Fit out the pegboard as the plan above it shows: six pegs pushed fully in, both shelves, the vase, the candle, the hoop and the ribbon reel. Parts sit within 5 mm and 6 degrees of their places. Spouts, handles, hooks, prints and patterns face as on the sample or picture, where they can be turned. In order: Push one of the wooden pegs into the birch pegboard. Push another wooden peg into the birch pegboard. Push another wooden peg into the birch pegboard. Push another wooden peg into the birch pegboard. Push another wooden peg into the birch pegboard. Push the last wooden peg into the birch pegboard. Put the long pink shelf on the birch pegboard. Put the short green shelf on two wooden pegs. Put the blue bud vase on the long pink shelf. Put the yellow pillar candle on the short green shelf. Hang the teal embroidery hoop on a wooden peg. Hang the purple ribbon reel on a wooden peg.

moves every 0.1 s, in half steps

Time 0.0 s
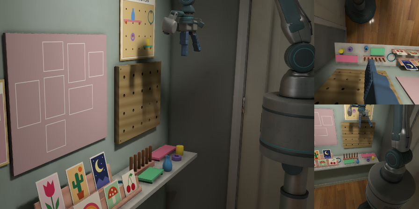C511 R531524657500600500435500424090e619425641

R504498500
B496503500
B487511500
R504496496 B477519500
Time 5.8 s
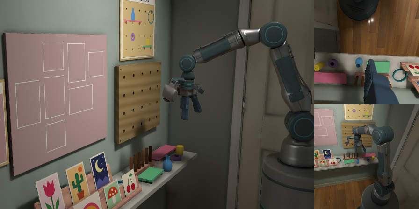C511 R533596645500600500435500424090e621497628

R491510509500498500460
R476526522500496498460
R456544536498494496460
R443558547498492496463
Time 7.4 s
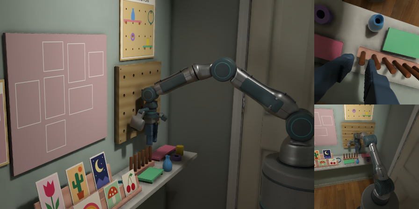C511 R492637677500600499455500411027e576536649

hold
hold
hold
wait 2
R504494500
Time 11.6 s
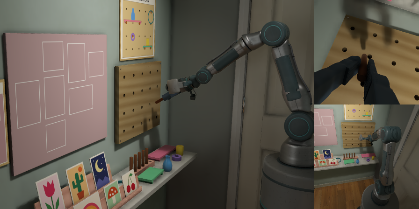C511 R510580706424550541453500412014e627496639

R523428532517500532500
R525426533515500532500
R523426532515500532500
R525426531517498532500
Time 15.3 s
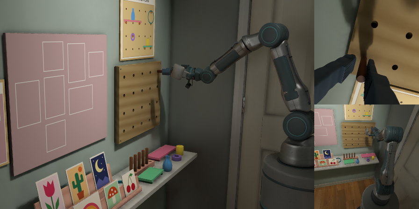C511 R507549725410500544456500410027e628497646

R507498495
R521498486
R539496474500500500500
R562500462498500498500
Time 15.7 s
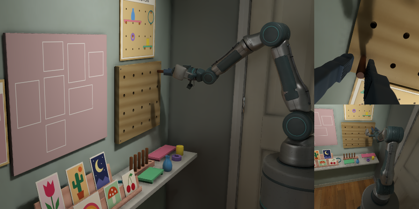C511 R511549723410499544456500410028e630496644

R571510453497500494500
R543534452494500483500
R504558456489500471500
R476572460487500465500
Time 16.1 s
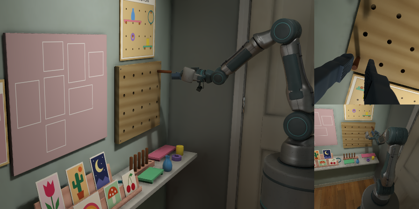C511 R519556713411511544455501410028e637493637

R472570461487500465500
R474570459487500465500
R476568460487498465500
R476570460487498465500
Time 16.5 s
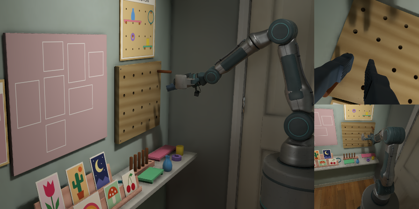C511 R513571706417537542456504410028e634494636

R474568459487496465500
R474568457487496465500
R476568460487496465500
R476570458488496463500
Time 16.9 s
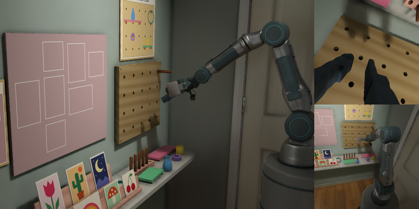C511 R507585698428560536460506409028e626496638

R476570456488496463500
R474570453485494464500
R476570456485494464500
R476570458485494464500
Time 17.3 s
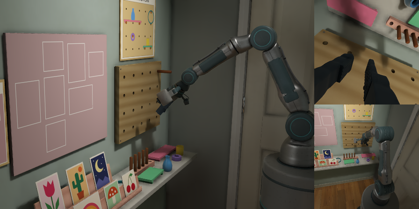C511 R502600689446579527464508407028e614502640

R476568456487494465500
R478568458487494465500
R478568458485492464500
R476570458483492464500
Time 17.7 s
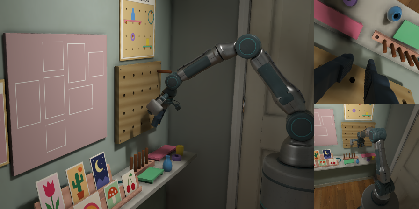C511 R496615681467593517471507405028e598511642

R476570456483492466500
R476570456485492466500
R476568458485492468500
R479558464486492475500
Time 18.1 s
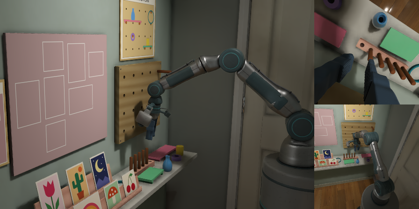C511 R491630671490599505477503403028e581528644

R487542473490494481500
R496520484
R501506494498500498500
hold
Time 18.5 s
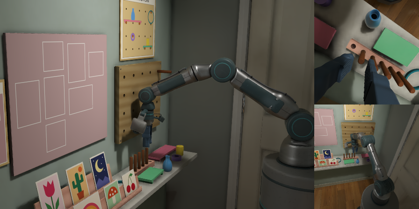C511 R488637668499600501480500402028e575536644

hold
hold
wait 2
R504494502
hold
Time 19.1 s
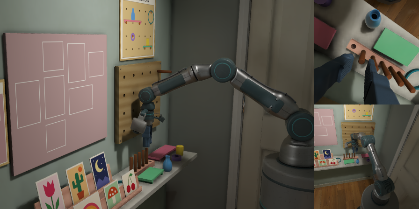C511 R489637668499600500480500402028e575536644

hold
hold
R502516498
R502534500
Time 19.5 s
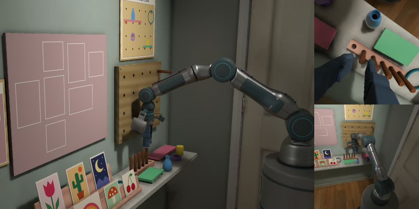C511 R489637668499600500480500402028e575537644

R502550500
R502550502
R504546502
R504534504
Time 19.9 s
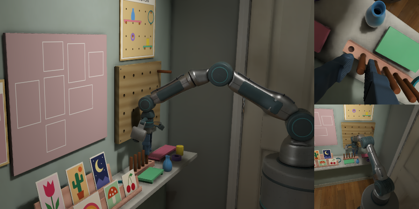C511 R488648668499600500480500402028e572541645

R504518504
hold
hold
R504496498500500500472
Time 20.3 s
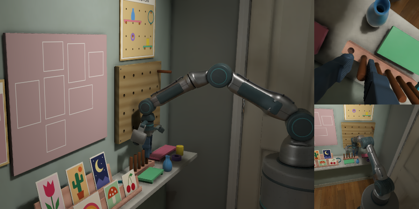C511 R489651669499600500480500402028e572543646

hold
hold
hold
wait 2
R502492500
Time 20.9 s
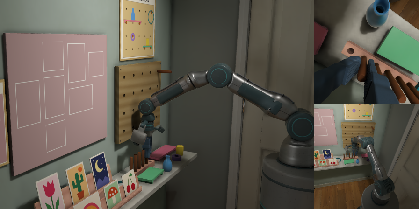C511 R489651669499600500480500402014e572543646

R502474500
R504452502
R509436511503500508500
R516438524506502517500
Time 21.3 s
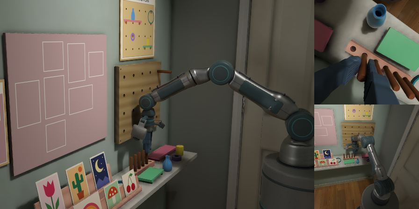C511 R489643670497600501480501402014e574538645

R523450536511504527500
R526468545513506533500
R528476547515506536500
R528476545515506536500
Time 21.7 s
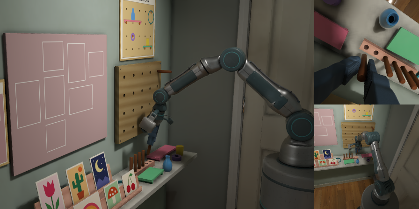C511 R494636678476597510476504403014e586523645

R526476545516506538500
R526476545516504538500
R528476547514504538500
R528474547514504538500
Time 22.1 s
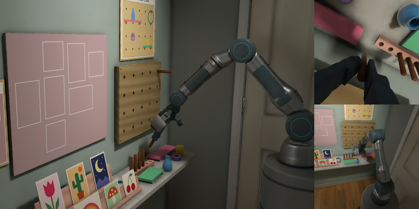C511 R499631687452585521471508405014e597514646

R528474547514506540500
R526474545512506539500
R527472549512504539500
R529472549514504540500
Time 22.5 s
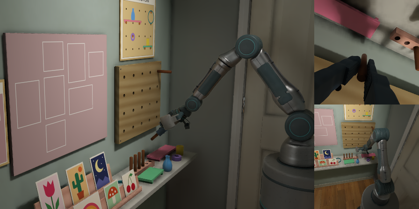C511 R504626696432567530466507406014e603510649

R530472547514506540500
R530472547512506539500
R530472545512506539500
R530472545512504539500
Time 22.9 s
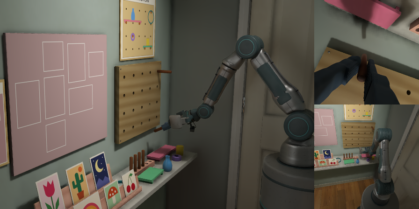C511 R510621706418544538461505408014e605511655

R528472543514504540500
R528472543512504541500
R528472543512506541500
R526472543512504539500
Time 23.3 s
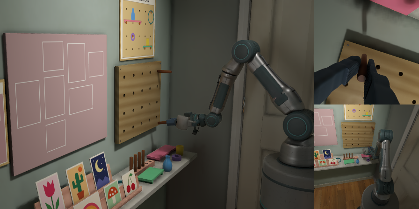C511 R516616715411516543457502410014e603517665

R509480537511502531500
R491486529508502521500
R486492517505502511500
R495494506
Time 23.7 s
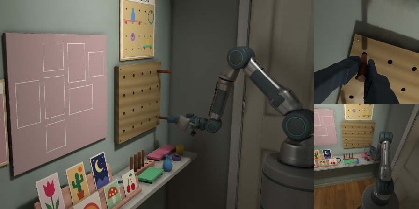C511 R516613721410500544456500410014e599524671

hold
hold
R492498501
R484498504
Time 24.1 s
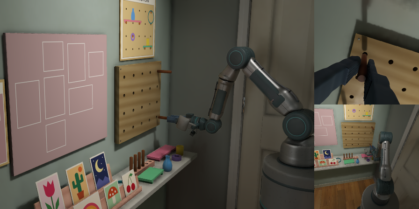C511 R515613721410499545455500410014e599524671

R479498508
R481498510
R479498512
R471496513
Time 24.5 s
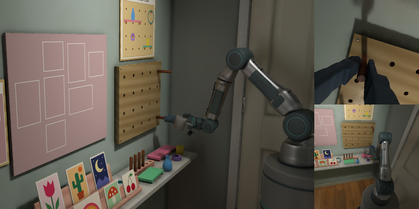C511 R512613723410499545455500410014e598526671

R464496517
R464496517
R475496512
hold
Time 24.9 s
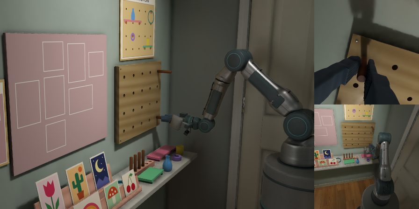C511 R508613725411499545455500411014e596527671

hold
R492496503
R498496500500500500514
R500496500
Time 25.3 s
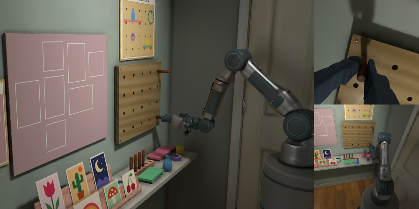C511 R508613725411499545455500411020e596527671

hold
R502494498
R506494497
R521496486
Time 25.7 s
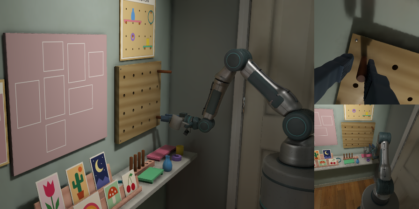C511 R508613725411499545455500411028e597527671

R541498472
R562500456498500496500
R569504446497500490500
R541508446494498479500
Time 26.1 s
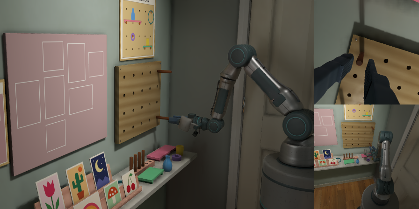C511 R520614716411505545455501411028e600522669

R503516448489496469500
R479520448488496463500
R477520446488496461500
R477518444488494461500
